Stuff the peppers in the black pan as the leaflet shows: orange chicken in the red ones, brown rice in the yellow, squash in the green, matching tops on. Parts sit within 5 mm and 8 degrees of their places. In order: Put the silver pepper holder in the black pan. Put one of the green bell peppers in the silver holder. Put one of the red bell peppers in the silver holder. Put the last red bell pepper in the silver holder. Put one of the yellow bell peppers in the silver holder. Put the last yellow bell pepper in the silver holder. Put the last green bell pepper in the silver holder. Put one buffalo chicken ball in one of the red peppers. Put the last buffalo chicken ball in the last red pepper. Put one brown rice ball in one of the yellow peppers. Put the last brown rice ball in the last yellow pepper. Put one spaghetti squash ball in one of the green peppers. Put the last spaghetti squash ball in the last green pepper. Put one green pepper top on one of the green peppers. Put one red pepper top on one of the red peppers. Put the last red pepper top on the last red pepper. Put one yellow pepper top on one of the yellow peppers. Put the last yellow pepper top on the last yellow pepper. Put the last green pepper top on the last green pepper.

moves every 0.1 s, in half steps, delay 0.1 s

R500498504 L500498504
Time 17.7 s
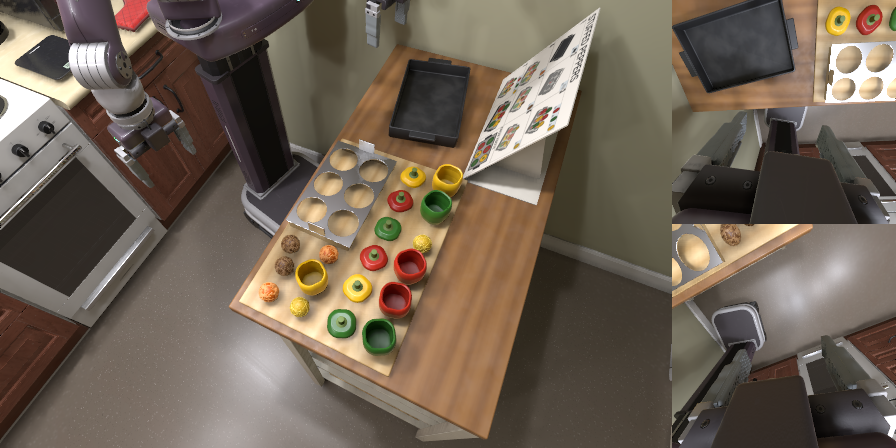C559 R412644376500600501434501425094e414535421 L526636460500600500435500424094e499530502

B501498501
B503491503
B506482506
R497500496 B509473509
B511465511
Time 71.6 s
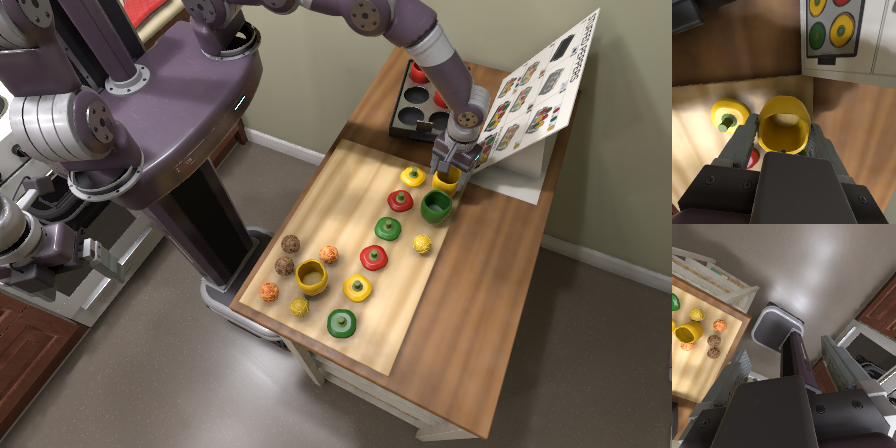C559 R399633310500600500403500475094e397522353 L562694399500600500574500432066e513591415

hold
L497490501500500500496
L498472504
L501442512500504500500
L501424528500510500500
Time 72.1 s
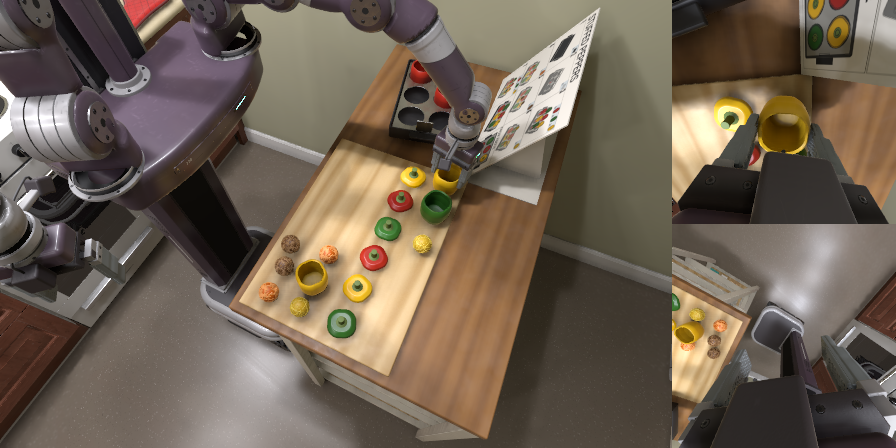C559 R399633309500600500403500475094e397522353 L562691399500600500574500432064e513589416

L502424556500518500500
L503436579499522502500
L506456596499524502500
L508476604502524501500
L508490608502522501500
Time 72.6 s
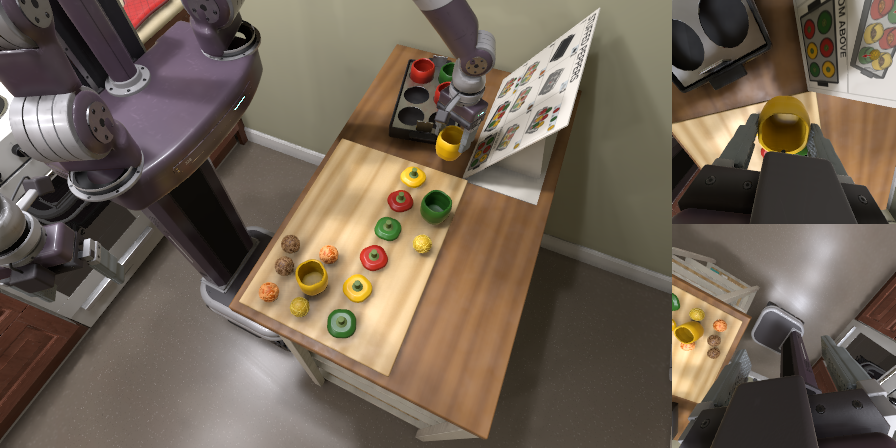C559 R399633310500600500403500475094e397522353 L563676416500600499561499420064e512573425

L507496610502524501500
L508500608500524500500
L507506606501524498500
L507518599501522498500
L504530586503518499500
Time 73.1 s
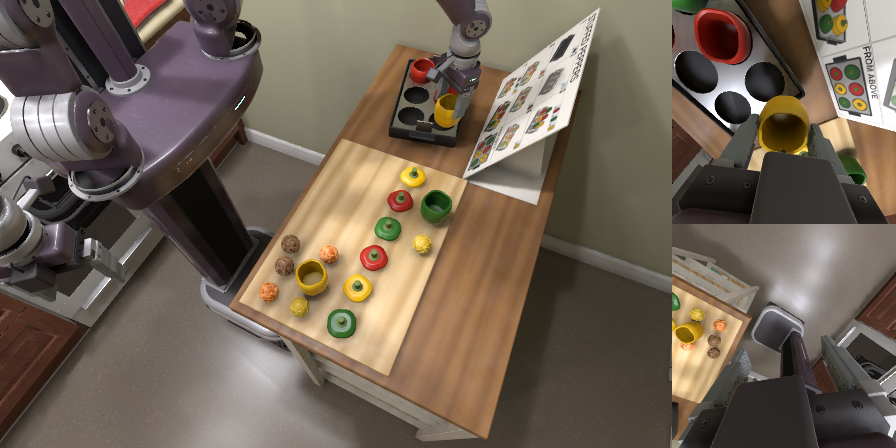C559 R399633310500600500403500475094e397522353 L566677444500600499542499409064e514573442

L502532556502512501500
L500526525
L499514506
hold
L497498501
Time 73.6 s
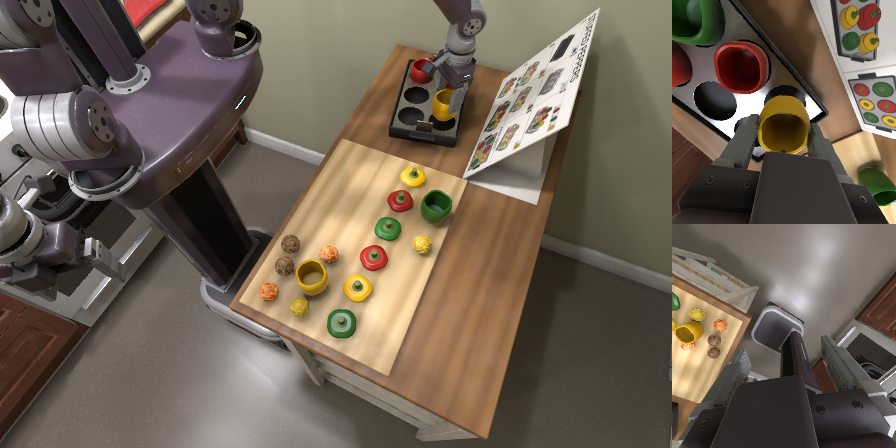C559 R399633310500600500403500475094e397522353 L567683454499600500536500407064e516580449

hold
L497500501
L498512499
L499528497
L499544497
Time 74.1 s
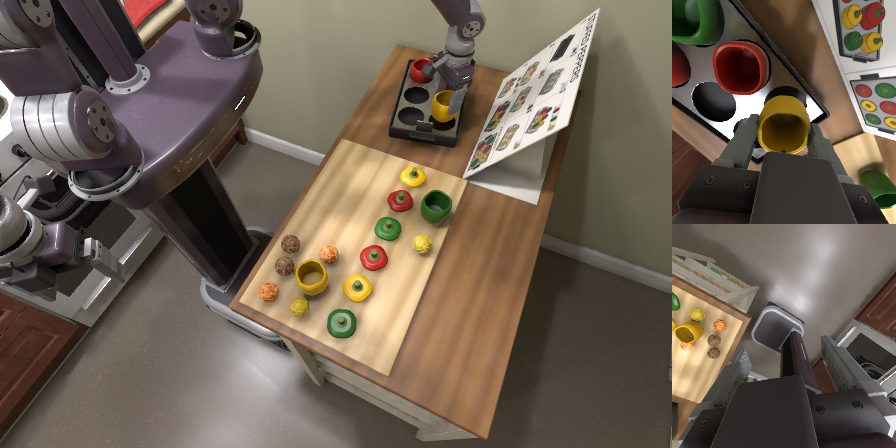C559 R399633310500600500403500475094e397522353 L567685454499600500536500407064e516581449

L498552499
L498542499
L498526499
L497510501
hold
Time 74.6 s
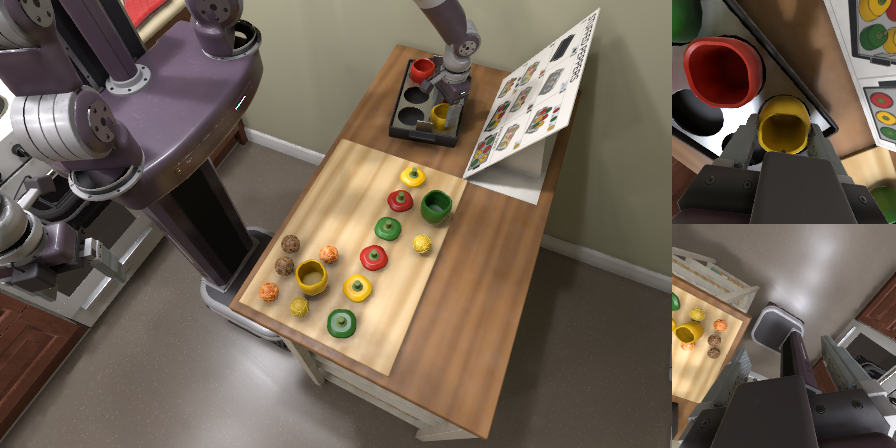C559 R399633310500600500403500475094e397522353 L567695454499600500536500407064e518590449

hold
hold
L499498502
hold
hold
L498498499
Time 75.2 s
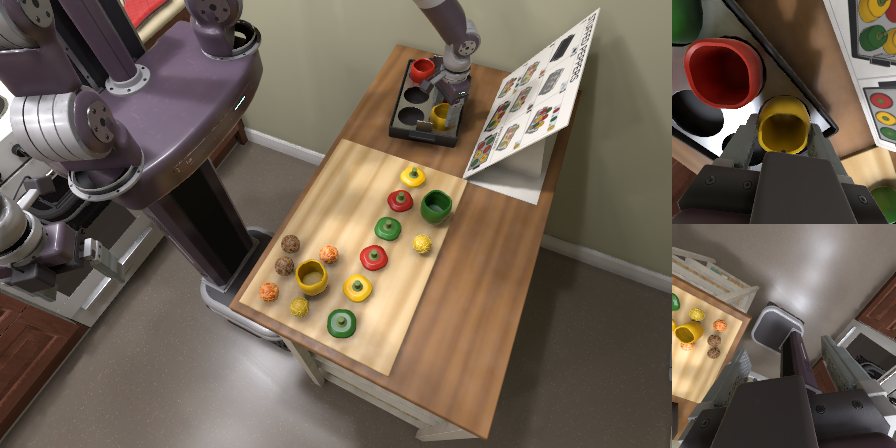C559 R399633310500600500403500475094e397522353 L567695454500600500536500407064e518590449

hold
hold
L497498501
hold
L497498501500500500510
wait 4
L498490499
L498478499
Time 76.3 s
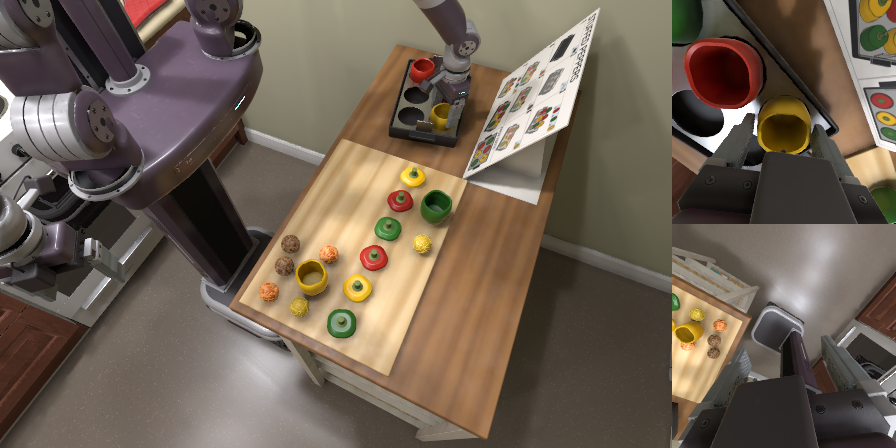C559 R399633310500600500403500475094e397522353 L567696454499600500536500407074e518590449

L487462486
L470448466
L454448442
L441462423
L432476414
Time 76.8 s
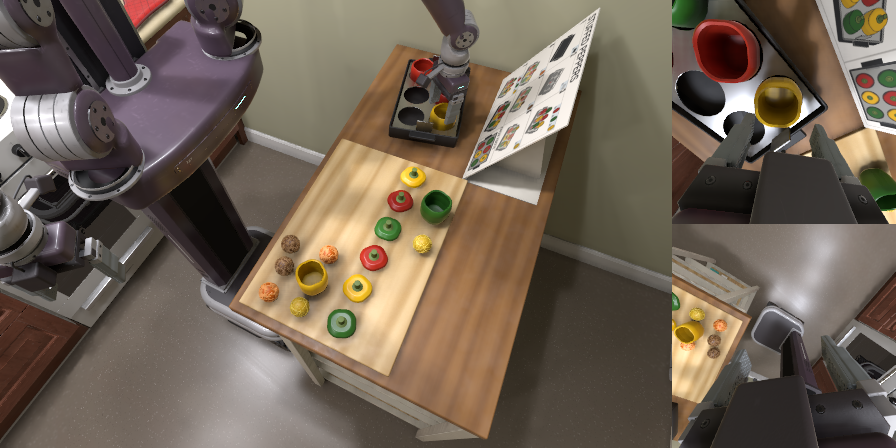C559 R399633310500600500403500475094e397522353 L562686448500600500536500407074e515578445

L431482412499500502506
L430488411
L430490411
L430492411
L430494411
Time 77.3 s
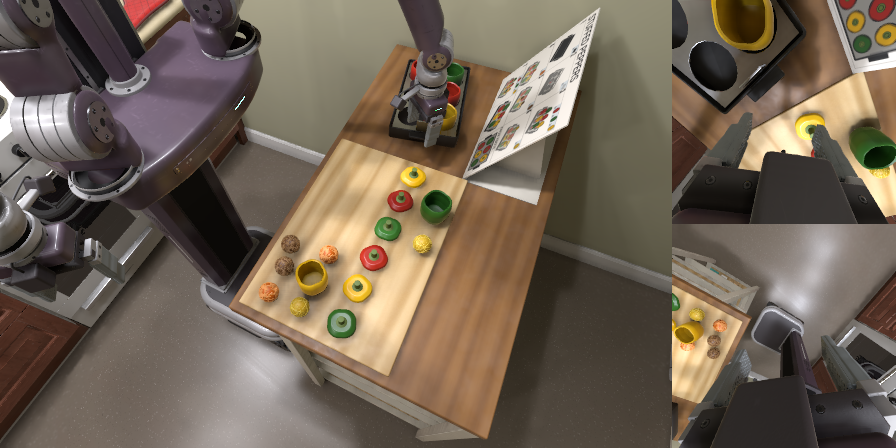C559 R399633310500600500403500475094e397522353 L546682425500600500536500407080e508567431

L428498410
L430498411
L430498411500502500500
L430498411
L431498412
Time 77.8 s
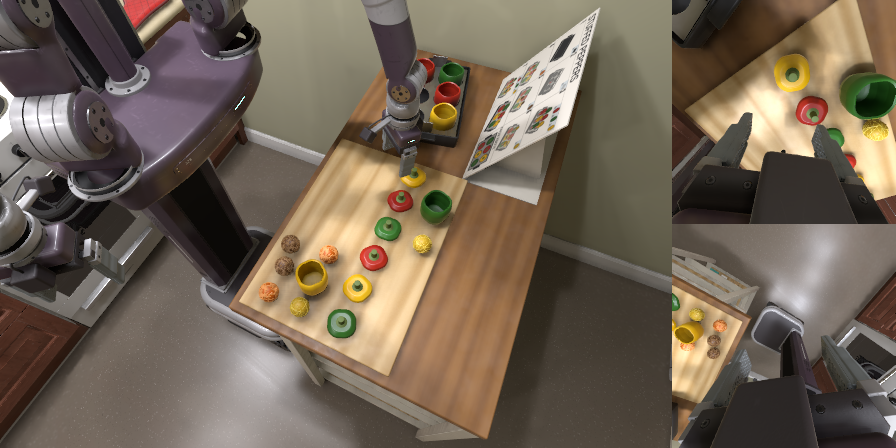C559 R399633309500600500403500475094e397522353 L528682402500600501536500407080e500562414

L430500413
L431500412
L430500411
L430500411
L430500411
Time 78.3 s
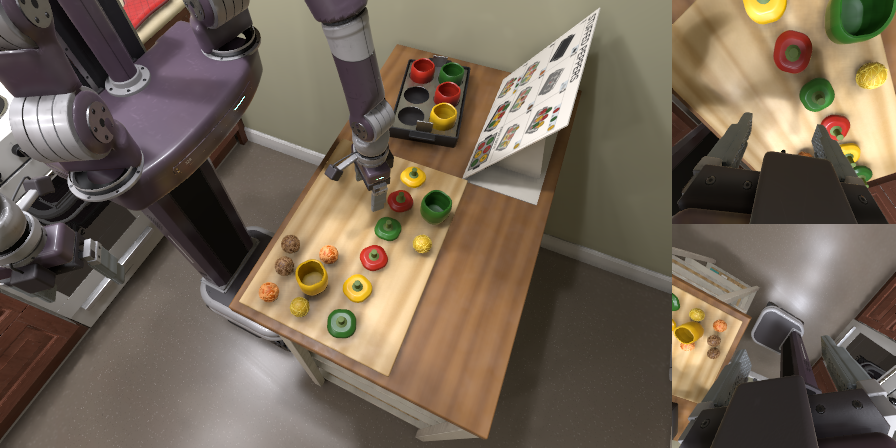C559 R399633309500600500403500475094e397522353 L511682379501600501535501406080e488562398

L431500412
L430502411
L431502412
L431502412
L434504415497502501500
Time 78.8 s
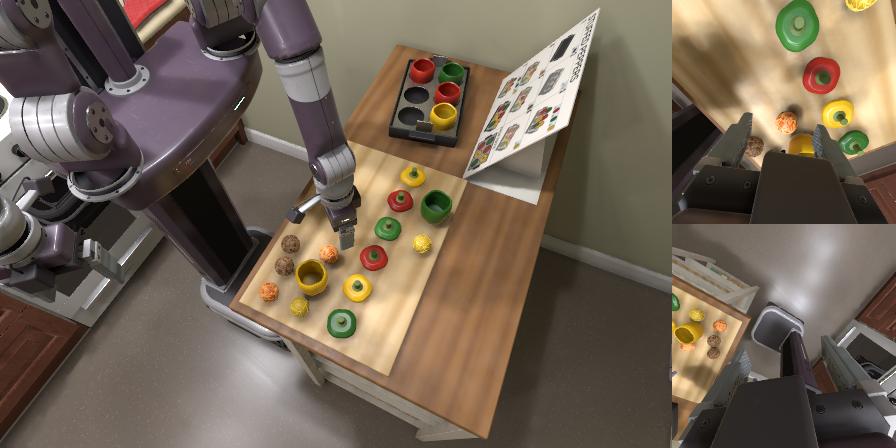C559 R399633309500600500403500475094e397522353 L493682355500600501535501406080e475565384

L437506419
L448510436
L465510459
L482508479
hold
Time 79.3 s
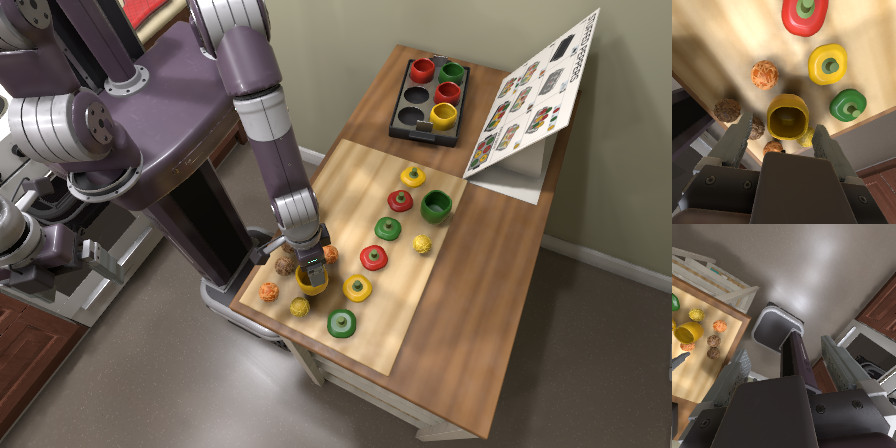C559 R399633309500600500403500475094e397522353 L480684337500600500535500406080e465571375

hold
L499498502
hold
hold
hold
L500498504
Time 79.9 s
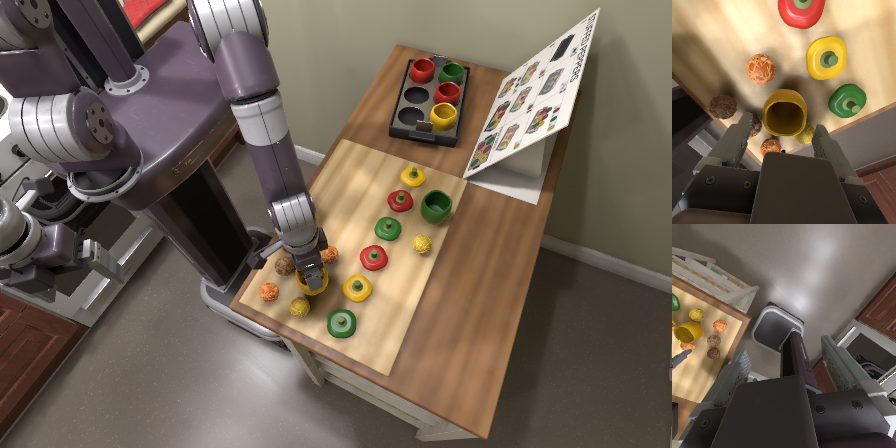C559 R399633309500600500403500475094e397522353 L479685336500600500534500406080e464572375

hold
hold
hold
L497508501
L497520501
L499536502
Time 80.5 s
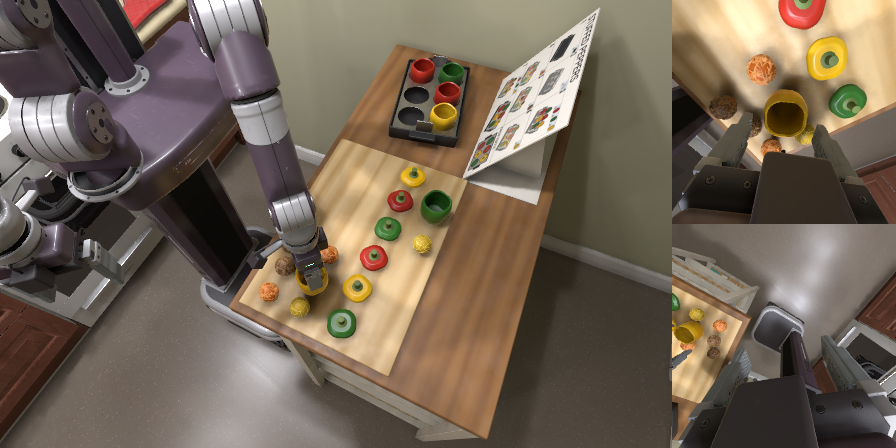C559 R399633309500600500403500475094e397522353 L479685336500600500534500406080e464572374

L499544502
L499540502500500500500
L499526502500500500482
L501512503
L501504503
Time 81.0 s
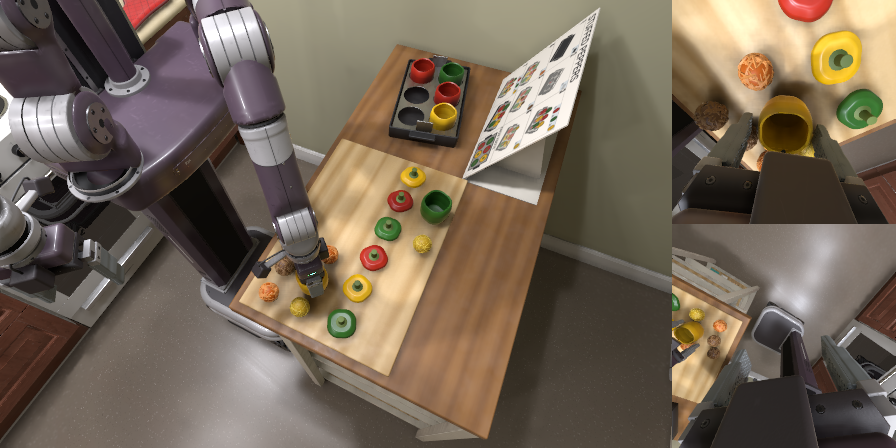C559 R399633309500600500403500475094e397522353 L479695336500600500534500406069e465580372

hold
hold
L501504503500500500497
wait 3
L499488502
L500468504
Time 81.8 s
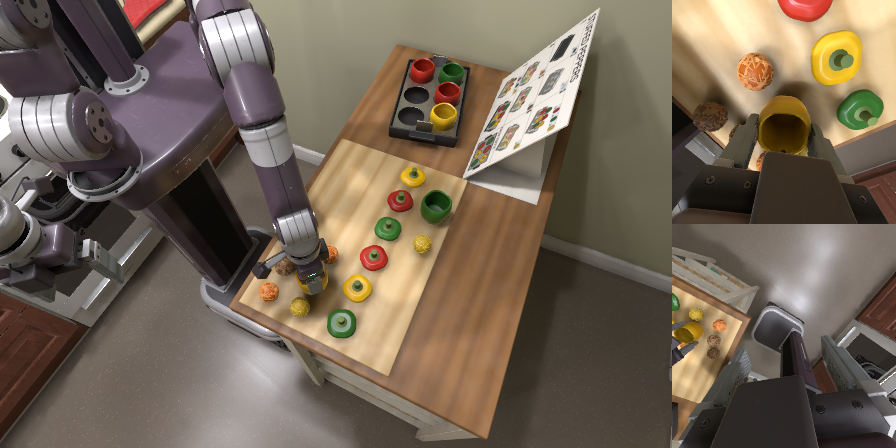C559 R398633309500600500403500475094e397522353 L479695336500600501535501406065e465580372

L508434515
L514414533
L528416558
L538434581
L548458598502498501500
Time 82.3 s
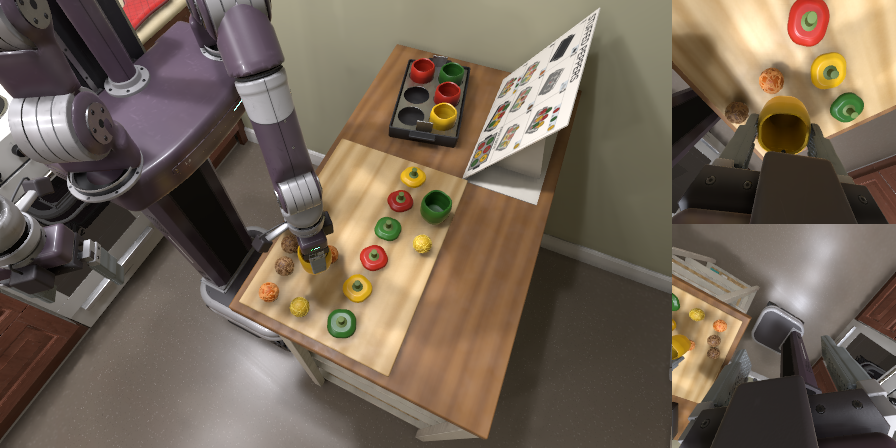C559 R399633309500600500403500475094e397522353 L483678344500600500534500406065e466565378

L551478604
L554492608
L554496608
L553498610
L553498610
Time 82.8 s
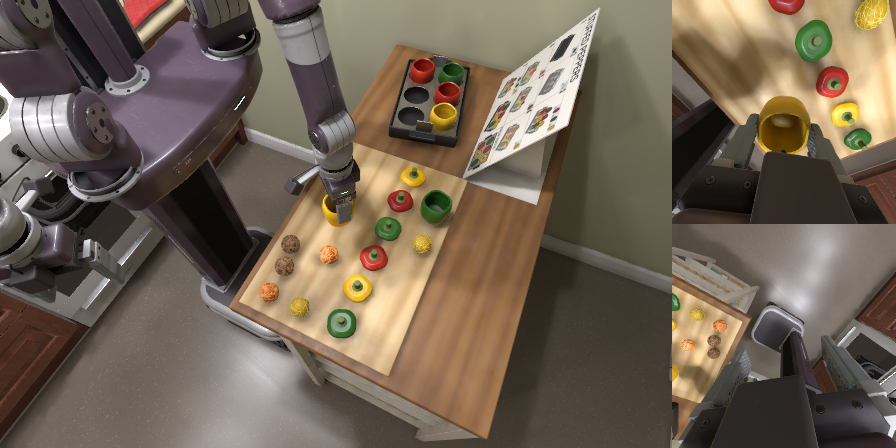C559 R399633309500600500403500475094e397522353 L496674370500600500535500406065e476555393

L553498610
L553498610501498498500
L553500610
L553498610
L551498609
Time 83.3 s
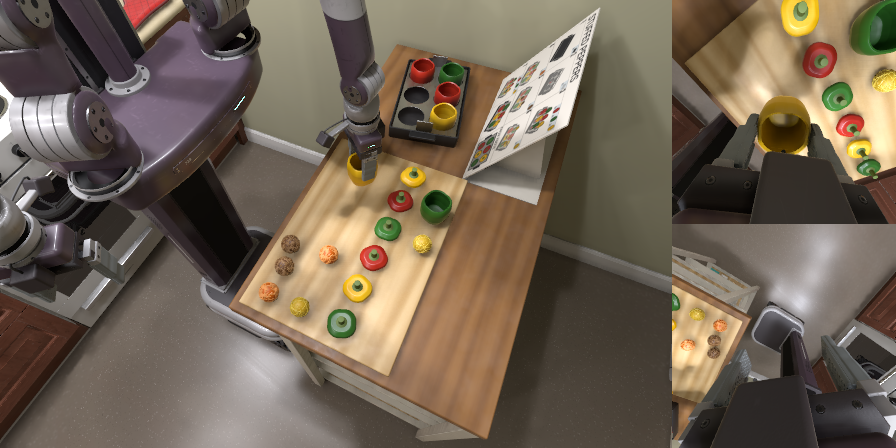C559 R399633309500600500403500475094e397522353 L510674397500600499536499407065e487552409

L551498609502498501500
L551500609
L551500609
L553500610
L553498610
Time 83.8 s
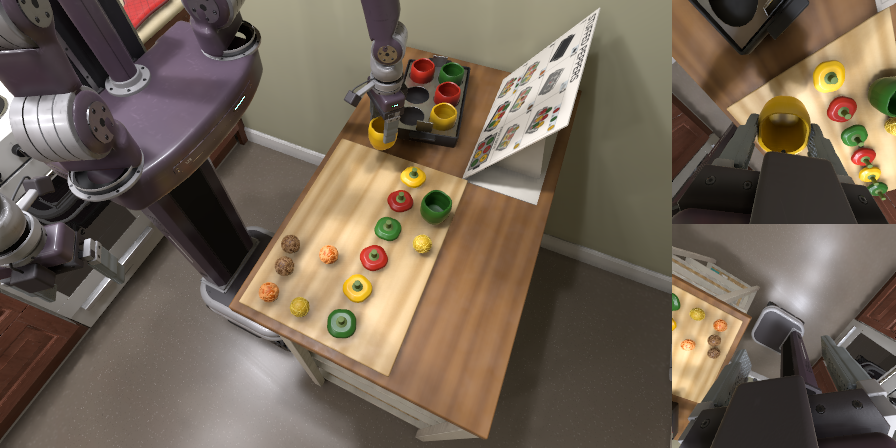C559 R399633310500600500403500475094e397522353 L523674425499600499537500407065e497553428

L552498607
L552500607503498499500
L552500607
L552502607
L552502607
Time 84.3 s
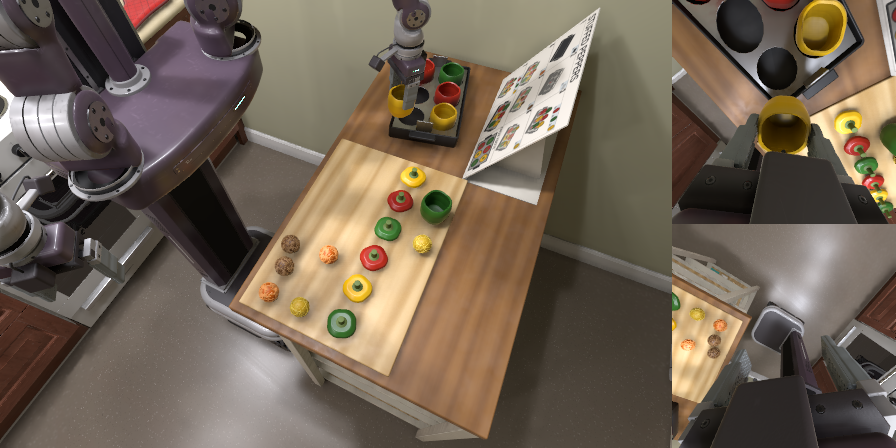C559 R399633310500600500403500475094e397522353 L537674452499600500537500407065e502557447

L552502607
L549504603
L545506594
L532508571
L521508545
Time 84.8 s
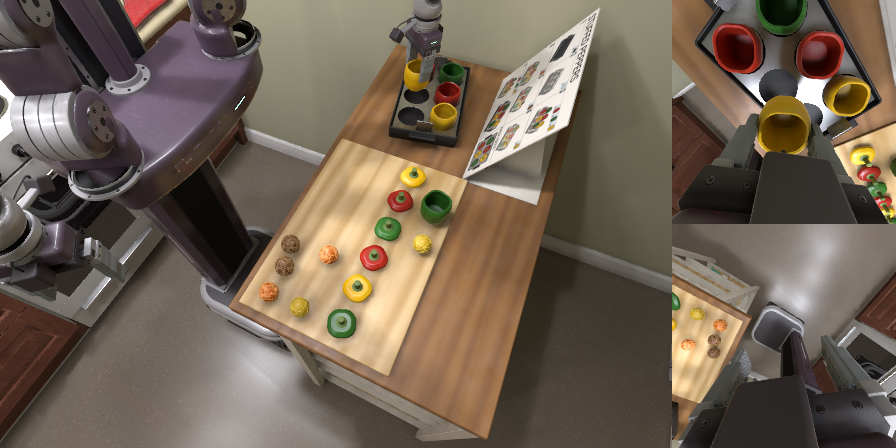C559 R399633310500600500403500475094e397522353 L550676477499600500537500407065e507566462

L509504521
hold
hold
hold
L497498501
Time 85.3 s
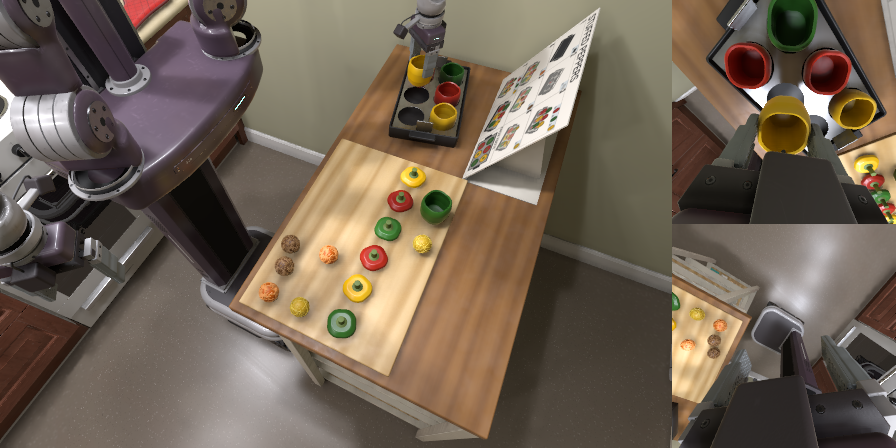C559 R399633310500600500403500475094e397522353 L552677481499600500537501407065e508569465

hold
hold
hold
L496496498
hold
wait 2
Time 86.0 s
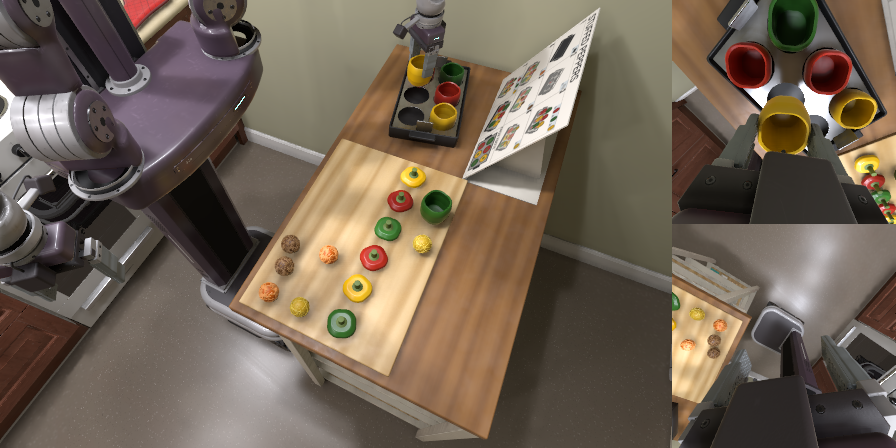C559 R399633310500600500403500475094e397522353 L552677481499600501537501407065e508569465

L498512499
L498528499500498500500
L496548498
L497560496500498500500
L499564497
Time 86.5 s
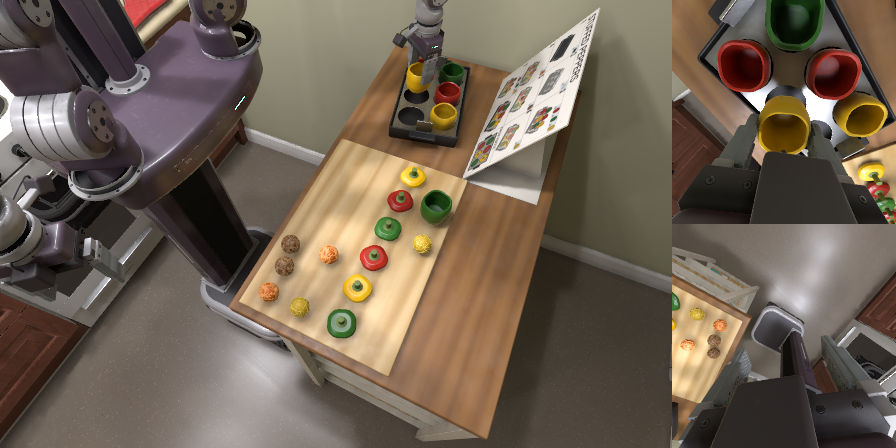C559 R399633310500600500403500475094e397522353 L552685481499600500538501408065e509574466

L498556499
L498540499
L498524499
L498508499
hold
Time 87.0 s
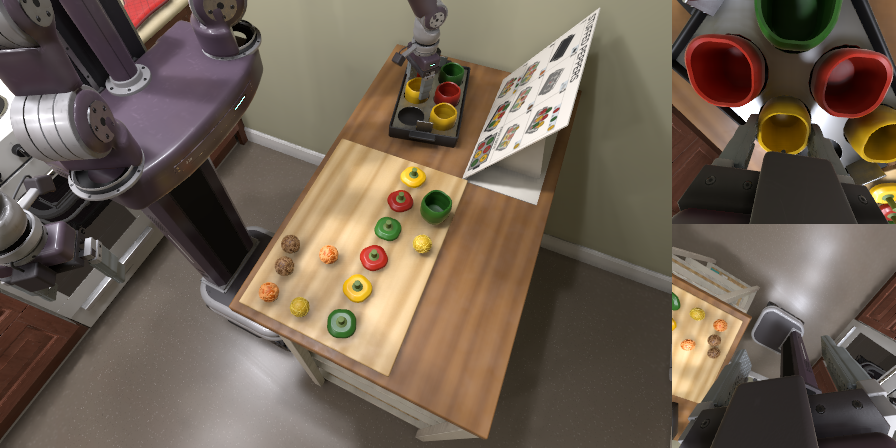C559 R399633310500600500403500475094e397522353 L552696481499600500539501408065e512584467

hold
hold
L500498500
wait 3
L498498499500500500510
hold
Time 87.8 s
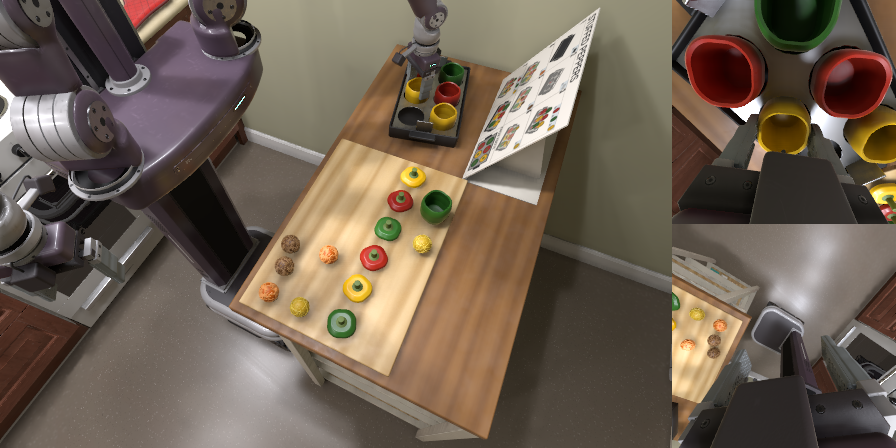C559 R399633310500600500403500475094e397522353 L552696481499600500539501408065e512585467

hold
hold
hold
L496490500
L496476500
L496456482
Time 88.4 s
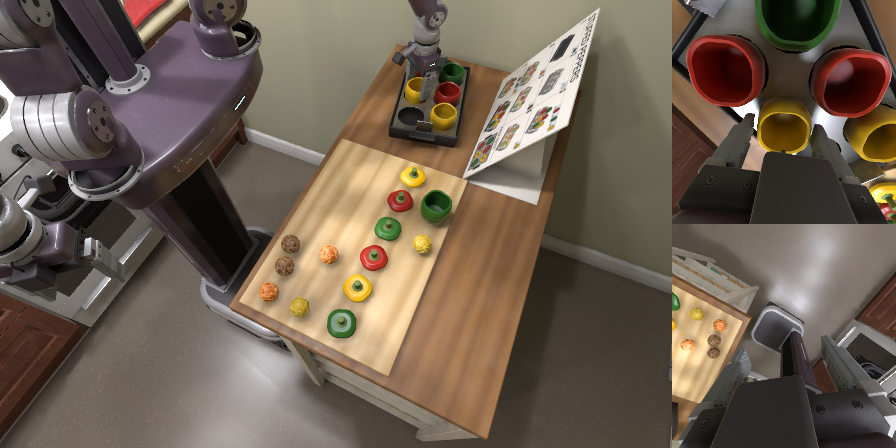C559 R399633310500600500403500475094e397522353 L552695481499600500539501408075e512584467

L497442458500498500500
L498444427500494500500
L497458403500488500500
L497474390500486500500
L499484386500486500506
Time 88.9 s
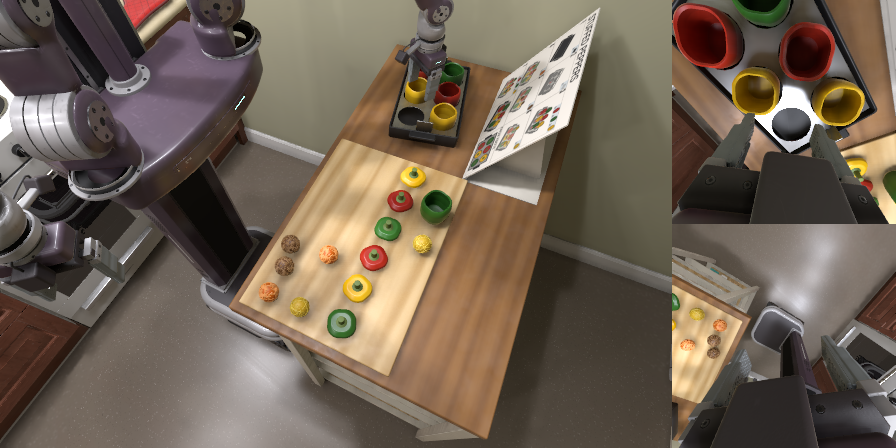C559 R399633310500600500403500475094e397522353 L552683465500600501544501410075e510572458

L499490386497486501500
L499494386497486501500
L496496387497486501500
L497498385498486499500
L497498385498486499500
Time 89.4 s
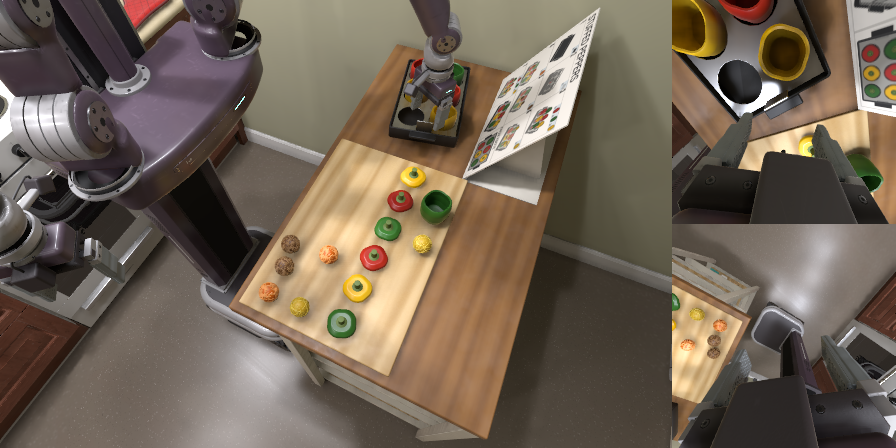C559 R399633310500600500403500475094e397522353 L552682436499600500555501416081e510569440

L499498386498486499500
L499500386498486499500
L499500386498488499500
L496502387500488500500
L499502386498486499500
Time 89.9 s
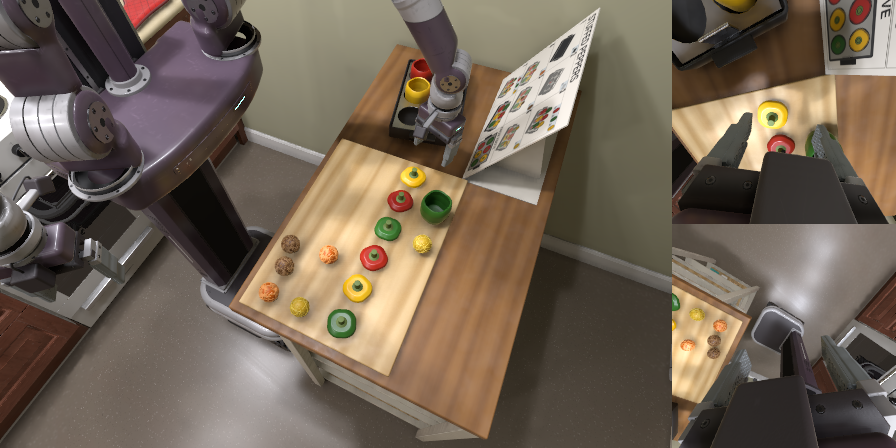C559 R399633309500600500403500475094e397522353 L552682407500600501564500423081e509572422

L499504391498486499500
L498506397498488499500
L497510419
L499512447497496501500
L500508475
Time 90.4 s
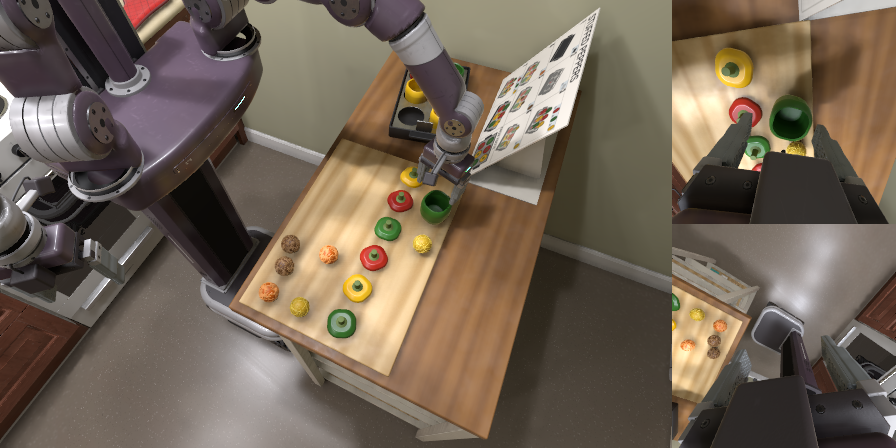C559 R399633309500600500403500475094e397522353 L552684382500600501571501430081e506580407

L500502491498500499500
hold
L497498501
hold
L499506502
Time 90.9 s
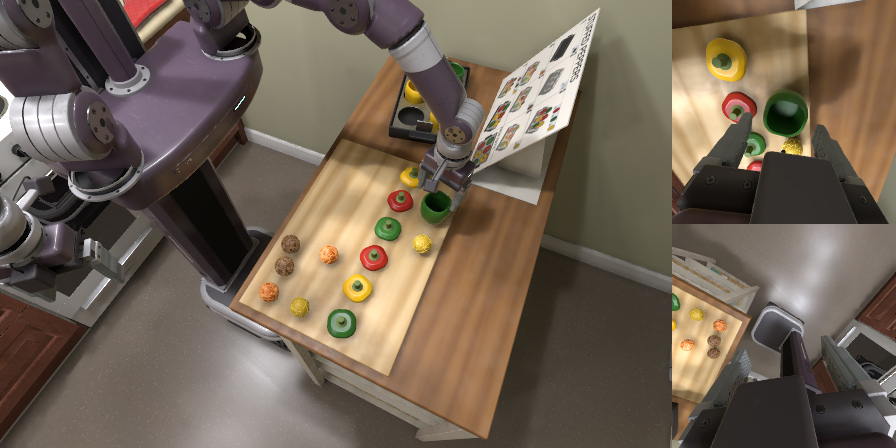C559 R399633309500600500403500475094e397522353 L552684380500600500572500430081e506582405

L499516502
L499530502
L499542502
L499542502
L497532501498500499482
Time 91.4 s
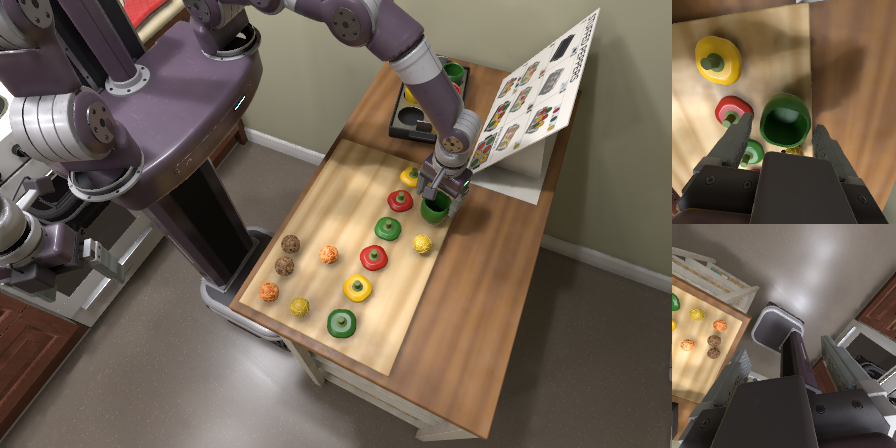C559 R399633309500600500403500475094e397522353 L552692380500600500572500430081e507587404

L497516501
L496508503
hold
hold
L496490503500500500497
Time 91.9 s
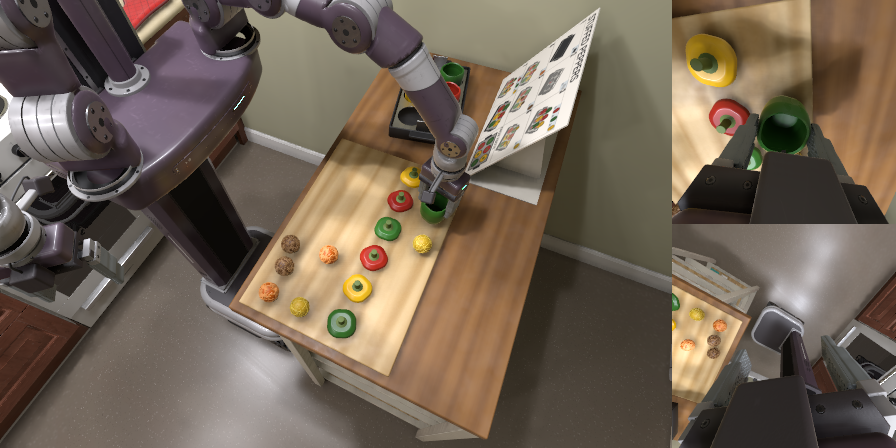C559 R399633309500600500403500475094e397522353 L553694379501600499572499430065e508591404

L497472505
L499440515
L496418534500502500500
L493416560500506500500
L493430582500508500500
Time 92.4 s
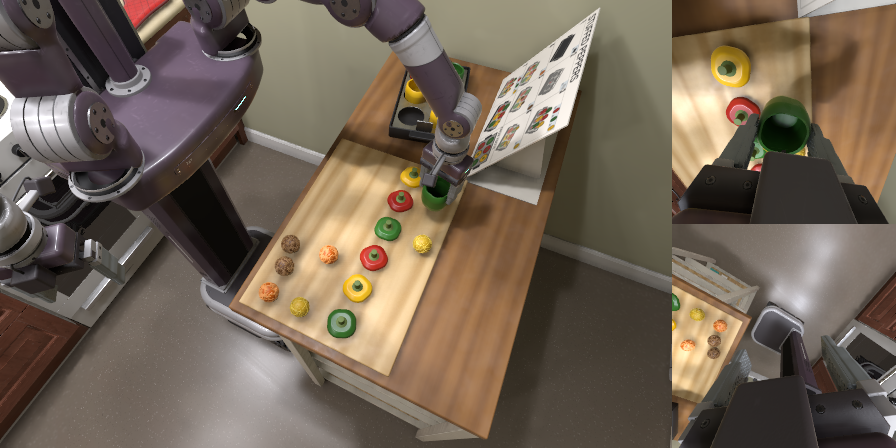C559 R399633309500600500403500475094e397522353 L552682384501600499571499429065e506580407

L490452599501506503500
L490466608501506503500
L490480612502508501500
L489488614500508500500
L488492616502506501500
